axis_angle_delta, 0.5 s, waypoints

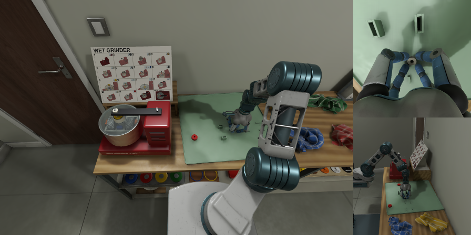R 520 -196 22, 0 0 -100, 70 -72 0, 28, tips 0 -23 158, 25 0 158, 0 24 158, -25 0 158. Base. Camera 15 163 776, 62 0 -79, -1 -100 0

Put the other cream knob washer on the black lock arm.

position: 0.0 0.0 -0.4; rotation: 0.01 -0.09 -1.00 0.5; gripper: 0.0; thumb: 0.0 1.5 -0.6; index: -2.0 0.0 -0.9; middle: 0.0 -2.2 -1.0; ring: 2.1 0.0 -0.9
base: 0.0 0.0 0.0
